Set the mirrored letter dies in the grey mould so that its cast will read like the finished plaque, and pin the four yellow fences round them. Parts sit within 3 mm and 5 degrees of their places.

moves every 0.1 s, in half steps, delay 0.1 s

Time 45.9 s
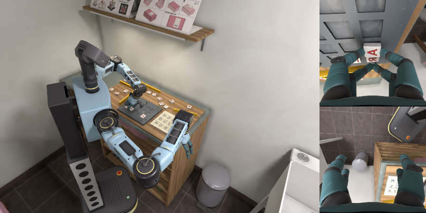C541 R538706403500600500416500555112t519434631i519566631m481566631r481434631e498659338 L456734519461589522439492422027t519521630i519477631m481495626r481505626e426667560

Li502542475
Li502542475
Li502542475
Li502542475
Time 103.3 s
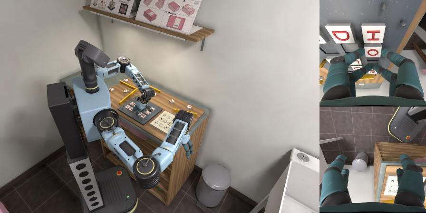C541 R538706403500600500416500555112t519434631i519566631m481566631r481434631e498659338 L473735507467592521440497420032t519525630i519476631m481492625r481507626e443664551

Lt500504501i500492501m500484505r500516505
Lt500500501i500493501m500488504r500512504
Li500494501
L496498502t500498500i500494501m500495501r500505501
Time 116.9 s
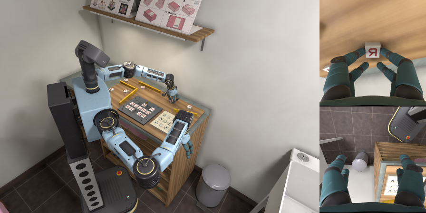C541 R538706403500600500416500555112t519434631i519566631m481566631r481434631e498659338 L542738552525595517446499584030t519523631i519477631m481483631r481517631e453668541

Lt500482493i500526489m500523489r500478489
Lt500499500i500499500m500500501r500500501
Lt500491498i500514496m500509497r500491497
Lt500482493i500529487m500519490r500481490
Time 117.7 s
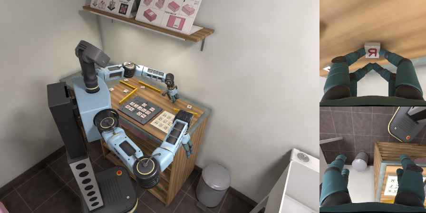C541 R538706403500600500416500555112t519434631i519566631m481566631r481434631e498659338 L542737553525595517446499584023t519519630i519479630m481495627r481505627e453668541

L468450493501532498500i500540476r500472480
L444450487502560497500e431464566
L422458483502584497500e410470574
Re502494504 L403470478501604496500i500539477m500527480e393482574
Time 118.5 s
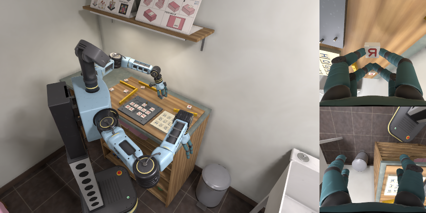C541 R538706403500600500416500555112t519434631i519566631m481566631r481434631e497659338 L518726547534594492532497595023t519519630i519479630m481495627r481505627e427661560

L383498478496620495500
L381500481496620495500
L379502483494622495500
L378506484494622495500
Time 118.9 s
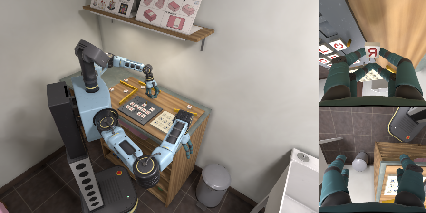C541 R538706403500600500416500555112t519434631i519566631m481566631r481434631e498659338 L498726543523593470586495551023t519519630i519480630m481495627r481505627e411663564

L380508486492622497500
L382510490493620500500
L388510492492614501500e479498501
L402510493492600501500
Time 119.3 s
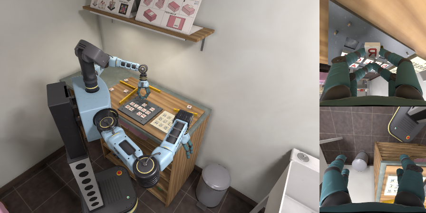C541 R537706403500600500416500555112t519434631i519566631m481566631r481434631e498659338 L475728540495591459596493474023t519519630i519480630m481495627r481505627e402665565

L422508496493580502500
L450508497496552502500
L471508498499528502500
hold
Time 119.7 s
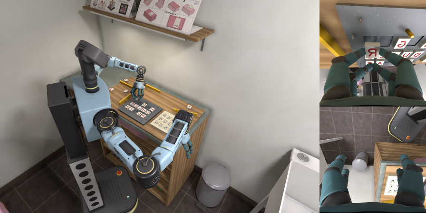C541 R538706403500600500416500555112t519434631i519566631m481566631r481434631e498659338 L465729540481590461581492442023t519519630i519480630m481495627r481505627e400665565

hold
L497500500499502502500
hold
Lt500476489i500539478m500526481r500474482
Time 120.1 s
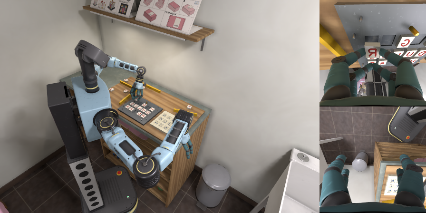C541 R538706403500600500416500555112t519434631i519566631m481566631r481434631e498659338 L464729540479590461579492440023t519519630i519480630m481495627r481505627e400665565

L498500499
L498508499500498497500
L498516499498498496500
L498522499
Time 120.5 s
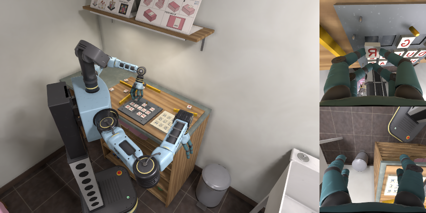C541 R538706403500600500416500555112t519434631i519566631m481566631r481434631e498659338 L464730540479590461579492440023t519519630i519480630m481495627r481505627e400665565

L497520500
L498516499
L498510499
L499506502
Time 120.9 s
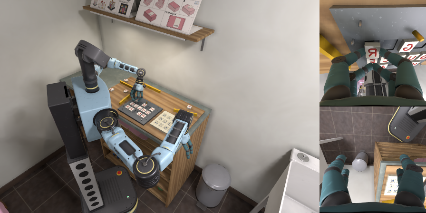C541 R538706403500600500416500555112t519434631i519566631m481566631r481434631e498659338 L464734540480589460580491440023t519519630i519480630m481495627r481505627e400666565

L498502506
hold
hold
hold
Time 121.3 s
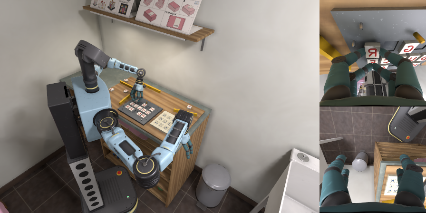C541 R538706403500600500416500555112t519434631i519566631m481566631r481434631e498659338 L464734540480589460580491440023t519519630i519480630m481495627r481505627e400666565

L498500499502500504500t500481493i500531485m500521487r500479487
L498500499505500506500t500493498i500511496m500508496r500492496
L500500497505502506500t500501500i500499500m500499500r500501500
L500500497504502505500t500503500i500497500m500497500r500503500
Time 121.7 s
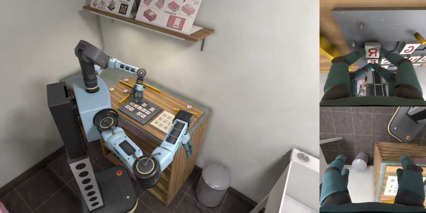C541 R538706403500600500416500555112t519434631i519566631m481566631r481434631e498659338 L464734540478590461580494440025t519520630i519479630m481495628r481506628e401666565

Lt500504500i500495500m500495500r500505500
L497500500502500501500t500507500i500493500m500485502r500514502
Lt500507501i500492501m500484503r500515503
Lt500502501i500492501m500486503r500514503
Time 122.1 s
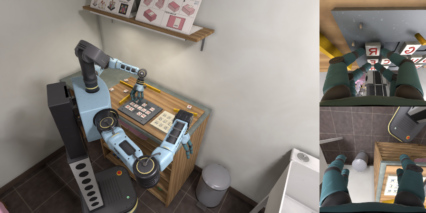C541 R538706403500600500416500555112t519434631i519566631m481566631r481434631e498659338 L464734540476590463579496439038t519527631i519473630m481483629r481517629e403666565

Lm500491502
L498496499t500498500i500494501r500505501
L499484502m500497500
L499466504500498500500i500498500r500502500
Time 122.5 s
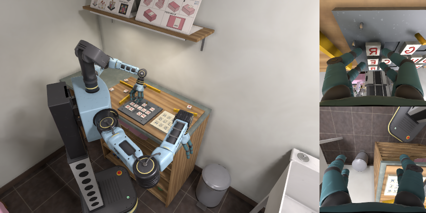C541 R538706403500600500416500555112t519434631i519566631m481566631r481434631e498659338 L464734540476590463579496439042t519526631i519468631m481475631r481524631e403666565

L503446522501492498500i500505500
L506436548504482498500i500507500
L512444583507472498500
L517460612510462497500
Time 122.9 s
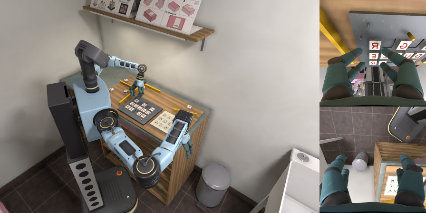C541 R538706403500600500416500555112t519434631i519566631m481566631r481434631e498659338 L466724547480591463584496447038t519526631i519472632m481474631r481526631e400664565

L521482633512456497500
L524496642514452498500
L524510645516452499500e537496501
L524518642514452501500
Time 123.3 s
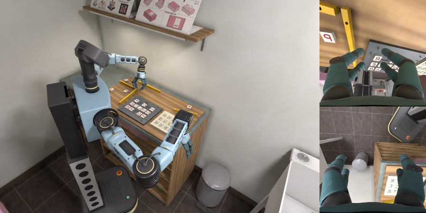C541 R538706403500600500416500555112t519434631i519566631m481566631r481434631e498659338 L469722568490593464595498468037t519526631i519473632m481474631r481526631e401663565

L521524627514458501500
L518526605513464500500
L510526569510476500500
L506522538
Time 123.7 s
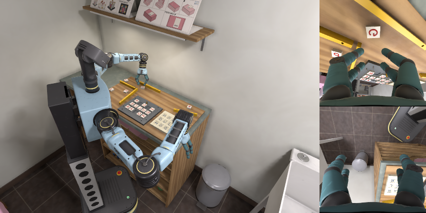C541 R538706403500600500416500555112t519434631i519566631m481566631r481434631e498659338 L474726591498595469600500493037t519526631i519474632m481474631r481526631e412664564

L501514516
L499506504503498500500
hold
hold
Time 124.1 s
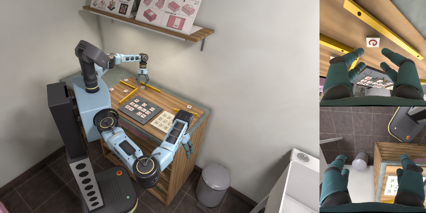C541 R538706403500600500416500555112t519434631i519566631m481566631r481434631e498659338 L474728593499595470600500496037t519526631i519474632m481474631r481526631e413665564

hold
hold
hold
L501500496
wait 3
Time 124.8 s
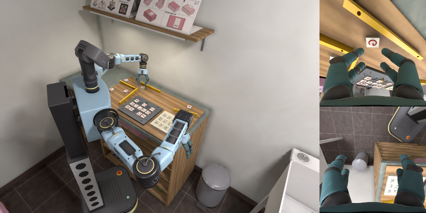C541 R537706403500600500416500555112t519434631i519566631m481566631r481434631e498659338 L474729592499596471600500496037t519526631i519474632m481474631r481526631e413665564

L497498498
hold
L497500498t500502500i500499499m500498500r500502500
L497514498
L498530496
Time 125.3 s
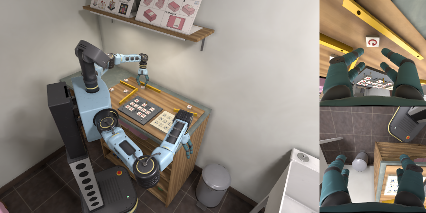C541 R537706403500600500416500555112t519434631i519566631m481566631r481434631e498659338 L474729592499596471600500496038t519527631i519473631m481473631r481527631e413665564

L498540496i500499500
L498542496
L497534498
L497524498
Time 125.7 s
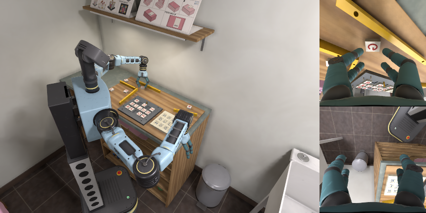C541 R538706403500600500416500555112t519434631i519566631m481566631r481434631e498659338 L474735592499595470600500496039t519528631i519472631m481472631r481528631e414667564

hold
L498504499
L498500499
hold
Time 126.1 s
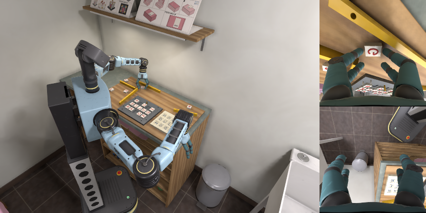C541 R537706403500600500416500555112t519434631i519566631m481566631r481434631e498659338 L474738592499596470600500496040t519528631i519472631m481472631r481528631e414668564

hold
Lt500488500i500512500m500512500r500488500
Lt500493499i500510498m500510498r500490498
Lt500496500i500504500m500504500r500496500
Li500499500m500505500r500495500
Lm500503501
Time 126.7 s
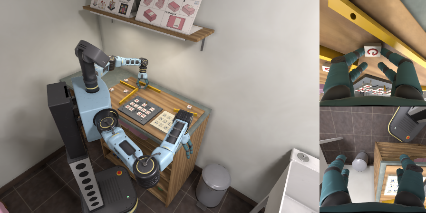C541 R538706403500600500416500555112t519434631i519566631m481566631r481434631e498659338 L474738592499596471600500496031t519524631i519476631m481480630r481520630e414668564

Lt500499500
Lt500492498i500513497m500509497r500491497
Lt500481493i500529488m500524488r500476488
Lt500472487i500542477m500535478r500465478
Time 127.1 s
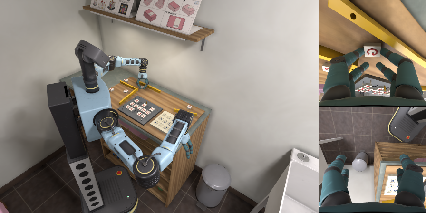C541 R538706403500600500416500555112t519434631i519566631m481566631r481434631e498659338 L474738592499596471600500496029t519522631i519477631m481490628r481510628e414668564

Li500541476
L498492499t500472487i500542476m500524484r500476484
L498478496t500474488i500541477m500523485r500477485
L497460488500508500500
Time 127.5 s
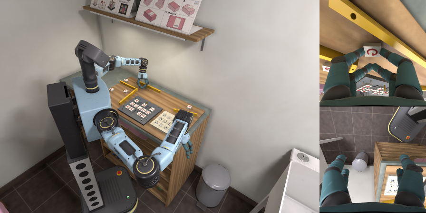C541 R538706403500600500416500555112t519434631i519566631m481566631r481434631e498659338 L474737592499596470600500496027t519520630i519477631m481495626r481505626e414668564

L495446471500520500500i500540478m500522485r500478485
L488440443498542503500
L484444412496566505500
L480454386497586508500t500475489i500539479m500522486r500479486
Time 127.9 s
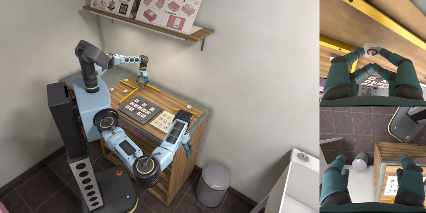C541 R537706403500600500416500555112t519434631i519566631m481566631r481434631e498659338 L473729586494595471598501480027t519520630i519477631m481495626r481505626e411665564

L479468370495598509500e493482502
L479480363496604512500m500521486
L481488361497606513500
L481494361499608512500
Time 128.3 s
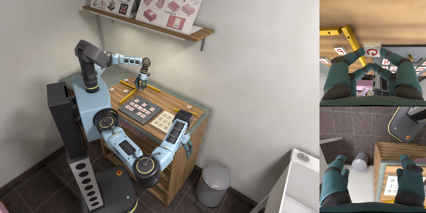C541 R538706403500600500416500555112t519434631i519566631m481566631r481434631e498659338 L469723561471594482565506425027t519520630i519477631m481495626r481505626e409662565

L481498361500608510500
L482504363501608511500
L482510363503606510500e571498487
L484514364505606509500e585498475
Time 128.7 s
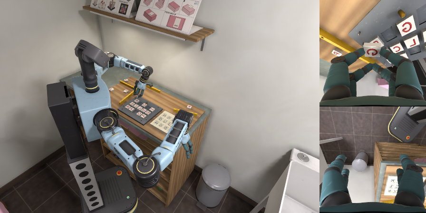C541 R538706403500600500416500555112t519434631i519566631m481566631r481434631e498659338 L466723541462592503515509402027t519520630i519477631m481495626r481505626e414662564

L487516363504604508500e597484466
L488518377505594506500e601482457
L490520399504580505500e589484457
L491520427503558502500e568482461
